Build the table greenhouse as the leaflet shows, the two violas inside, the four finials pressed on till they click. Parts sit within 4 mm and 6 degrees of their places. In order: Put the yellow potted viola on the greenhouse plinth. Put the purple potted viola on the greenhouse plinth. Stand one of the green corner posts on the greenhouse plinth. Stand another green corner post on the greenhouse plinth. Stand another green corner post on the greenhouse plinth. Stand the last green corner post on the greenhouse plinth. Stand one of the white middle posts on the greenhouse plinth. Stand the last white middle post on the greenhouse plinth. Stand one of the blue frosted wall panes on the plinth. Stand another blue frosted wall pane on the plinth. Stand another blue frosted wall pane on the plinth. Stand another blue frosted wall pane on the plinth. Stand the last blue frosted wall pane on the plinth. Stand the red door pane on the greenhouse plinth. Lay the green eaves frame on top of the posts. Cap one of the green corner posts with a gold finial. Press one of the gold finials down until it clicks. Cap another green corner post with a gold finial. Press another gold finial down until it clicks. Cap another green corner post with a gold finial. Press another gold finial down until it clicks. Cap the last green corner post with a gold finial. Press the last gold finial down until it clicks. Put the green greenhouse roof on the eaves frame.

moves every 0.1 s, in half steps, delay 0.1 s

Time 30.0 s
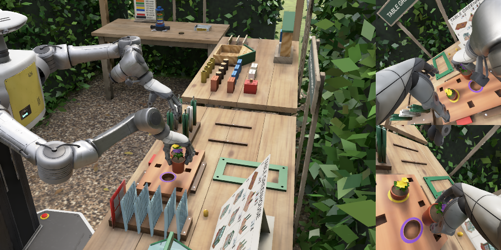C529 R485699542500600499595500532048t513516634i525581635m506581636r489575631e394655475 L471664570500600500401500515104t509510633i525388635m507387635r489387631e428624662

R456528510501494501500t498512498m501496499
R474520507t498512498
Rt498512498
Rt498512498
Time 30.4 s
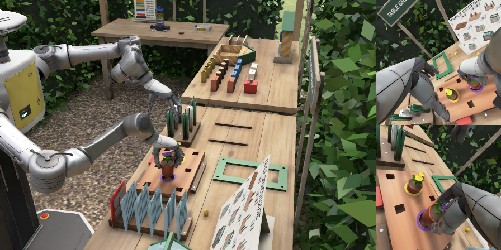C529 R475705544500600500593500536048t513516634i525581635m507581636r489575631e390660471 L471664570500600500401500515104t509510633i525388635m507387635r489387631e428624662

Rt498512498
Rt498512499
R499500501t498512499
R500508500499500499500t498512499
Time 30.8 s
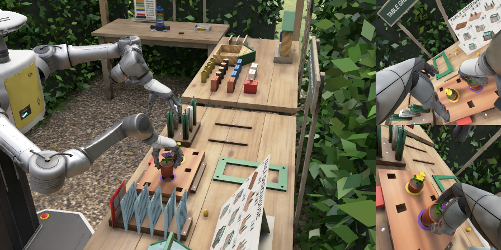C529 R475705544500600500593500536048t513516634i525581635m507581636r489575631e390660471 L471664570500600500401500515104t509510633i525388635m507387635r489387631e428624662

R500514500496500496500t498513498
R500518500t498513498
R499520501t498512498
R499524501t498512498
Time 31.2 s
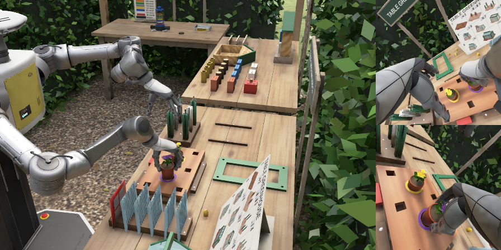C529 R476709544502600498593499536048t513516634i525581636m507581636r489575631e389662471 L471664570500600500401500515104t509510633i525388635m507387635r489387631e428624662

R499526501t498512498
R499522501t498512498
R497514500t498512499
Rt498512499
